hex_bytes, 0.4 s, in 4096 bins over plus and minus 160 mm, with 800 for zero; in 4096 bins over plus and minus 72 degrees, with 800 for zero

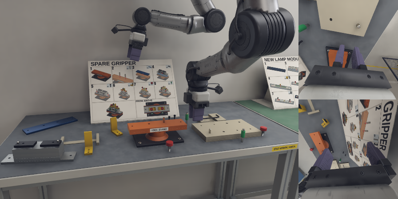R -72 99 1013, -22 97 -5, -21 0 98, 94. L 179 302 801, 0 100 0, 23 0 -97, 24. Base. Camera 392, 0 28 96, 100 0 0

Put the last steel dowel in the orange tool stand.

7FB7FF800800800800000A17895902800800800BFD800800800
